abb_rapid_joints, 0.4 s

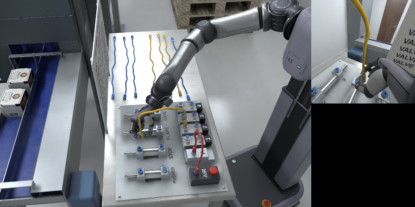R joints 69 33 99 71 52 33 -96, 681 -53 93, 20 61 -76, 95 -32 -1, 1, tips 15 29 89, 16 47 91, 6 38 52, -9 36 47. Torso joints 845. Base. Camera 883 505 893, -29 -62 -73, -91 42 -1
MoveAbsJ [68.9,33.5,98.9,70.8,52.1,32.7,-96.4], vmax, fine, tool0;
g_MoveTo 1.0;
Set_thumb [14.7,28.9,89.2];
Set_index [15.8,47.0,91.1];
Set_middle [5.6,37.9,52.2];
Set_ring [-9.1,35.8,46.7];
Set_torso [845.2];
Set_base [0.0,0.0,0.0];

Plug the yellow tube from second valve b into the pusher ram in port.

MoveAbsJ [69.1,13.3,98.6,45.3,54.9,20.1,-98.6], vmax, fine, tool0;
g_MoveTo 0.0;
Set_thumb [17.0,40.9,83.5];
Set_index [18.2,34.0,83.0];
Set_middle [5.6,38.0,52.1];
Set_ring [-9.1,35.8,46.6];
Set_base [-0.1,0.2,0.0];
